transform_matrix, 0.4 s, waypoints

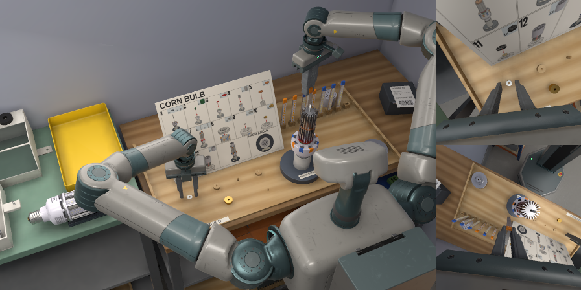R 574 -199 313, 0 -1 -100, -29 96 -1, 13. L 534 248 36, 0 0 -100, -27 -96 0, 37. Base. Camera -465 514 1468, 61 -23 -76, -38 -93 -2
right matrix: -0.957 -0.289 -0.004 0.574 -0.289 0.957 -0.007 -0.199 0.006 -0.005 -1.000 0.313; gripper: 0.013
left matrix: 0.963 -0.271 -0.003 0.534 -0.271 -0.963 -0.002 0.248 -0.002 0.003 -1.000 0.036; gripper: 0.037
base: 0.000 0.000 0.000

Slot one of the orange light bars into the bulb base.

right matrix: -1.000 0.016 -0.003 0.545 0.016 1.000 -0.005 -0.164 0.002 -0.005 -1.000 0.313; gripper: 0.008
left matrix: 0.963 -0.271 -0.003 0.533 -0.271 -0.963 -0.001 0.248 -0.002 0.002 -1.000 0.036
